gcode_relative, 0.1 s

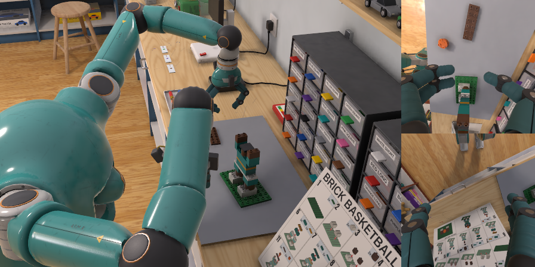R 366 -102 278, 0 1 -100, 9 100 1, 126, tips 0 -75 146, 12 74 147, -12 74 147. L 403 444 172, -3 0 -100, 91 41 -3, 45, tips 0 34 133, 12 -28 131, -12 -28 131. Base. Camera 446 -827 955, -8 82 -57, 100 9 -1

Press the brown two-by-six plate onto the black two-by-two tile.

T2 G91 G1 X-5.3 Y12.3 Z-16.6 A-0.1 B-0.5 C-1.5 S37.3
T2 M100 (thumb) 0.0 0.0 2.8
T2 M100 (index) 0.0 3.1 -1.0
T2 M100 (middle) 0.0 3.1 -1.0
